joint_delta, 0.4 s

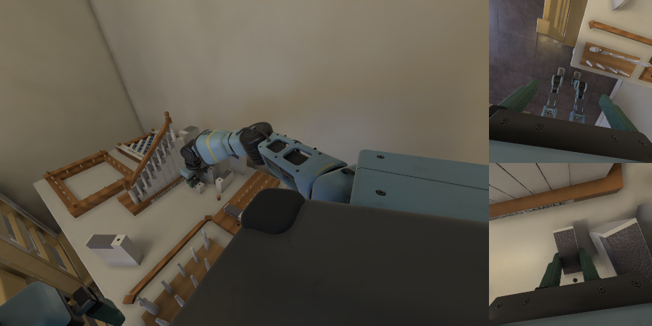R joints 104 38 -108 49 98 -55 10, 660 -413 44, 21 0 -98, 2 -100 0, 31. L joints 114 20 -72 125 -79 104 -72, 320 47 302, 0 0 -100, 2 -100 0, 110. Torso joints 433. Base. Head -57 38. Camera 147 -72 606, 43 -66 -62, -84 -55 0

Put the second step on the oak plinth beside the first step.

R595595459686465472592471 L501499501500501501501500 B500500500
